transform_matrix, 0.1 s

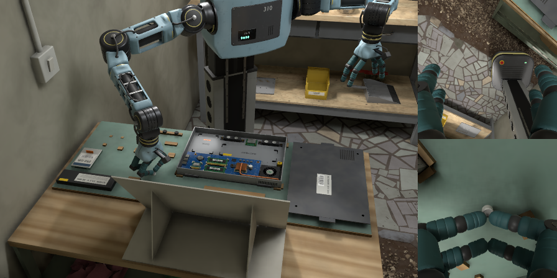R 383 -500 30, -12 -7 -99, 44 -90 1, 2, tips 19 -8 109, 19 9 110, -19 7 109, -19 -7 109. L 415 268 219, 0 0 -100, 0 -100 0, 112, tips 19 66 131, 19 -66 131, -19 -66 131, -19 66 131. Base. Camera 1407 -665 925, -75 27 -60, 36 93 -3
right matrix: 0.890 0.439 -0.124 0.383 0.434 -0.899 -0.067 -0.500 -0.141 0.006 -0.990 0.030; gripper: 0.002; thumb: 0.019 -0.008 0.109; index: 0.019 0.009 0.110; middle: -0.019 0.007 0.109; ring: -0.019 -0.007 0.109
left matrix: 1.000 0.000 0.000 0.415 0.000 -1.000 0.004 0.268 0.000 -0.004 -1.000 0.219; gripper: 0.112; thumb: 0.019 0.066 0.131; index: 0.019 -0.066 0.131; middle: -0.019 -0.066 0.131; ring: -0.019 0.066 0.131
base: 0.000 0.000 0.000

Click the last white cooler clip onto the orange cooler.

right matrix: 0.859 0.497 -0.121 0.392 0.492 -0.867 -0.074 -0.470 -0.142 0.004 -0.990 0.055; gripper: 0.000; thumb: 0.019 -0.007 0.108; index: 0.019 0.007 0.108; middle: -0.019 0.007 0.108; ring: -0.019 -0.006 0.108
left matrix: 1.000 0.000 0.001 0.414 0.000 -1.000 0.003 0.268 0.001 -0.003 -1.000 0.219
